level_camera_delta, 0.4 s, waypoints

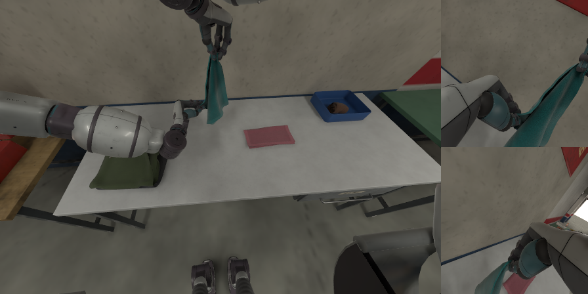R -13 235 583, 2 98 20, 78 -14 62, 0, tips 21 47 153, 30 62 155, 9 61 154. L -96 443 551, 66 28 70, 66 23 -71, 0, tips 21 -46 154, 30 -63 155, 6 -58 153. Base. Head -6 54. Camera 1487, 0 81 58, 100 0 0

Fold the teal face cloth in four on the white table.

R509506494500490500500t505538482i498474487m498488493 L491495499492518498500t505459481i498527487m501510495 B500500500 E501500
